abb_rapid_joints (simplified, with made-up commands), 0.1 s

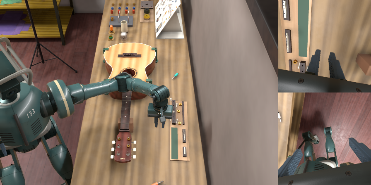R joints 155 34 -111 99 -36 101 -119, 324 -140 1132, 0 0 -100, 0 -100 0, 110. L joints -9 81 34 89 -100 115 -45, 329 588 903, -1 0 -100, -62 -79 0, 21. Torso joints 250. Base. Camera 1218 15 2132, -64 34 -69, 48 88 -2
T_ROB_R: MoveAbsJ [154.9,34.1,-110.9,99.1,-36.1,101.4,-119.5], v10, fine, tool0;
T_ROB_R: g_MoveTo 110.0;
T_ROB_L: MoveAbsJ [-9.0,81.3,34.5,89.1,-100.1,115.3,-44.6], v10, fine, tool0;
T_ROB_L: g_MoveTo 20.8;
Set_torso [250.2];
Set_base [0.0,0.0,0.0];

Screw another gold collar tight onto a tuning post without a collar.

T_ROB_R: MoveAbsJ [154.9,33.9,-110.8,98.7,-36.0,101.7,-119.6], v20, fine, tool0;
T_ROB_L: MoveAbsJ [-10.7,81.5,35.9,82.8,-103.0,113.8,-26.7], v300, fine, tool0;
Set_torso [247.9];
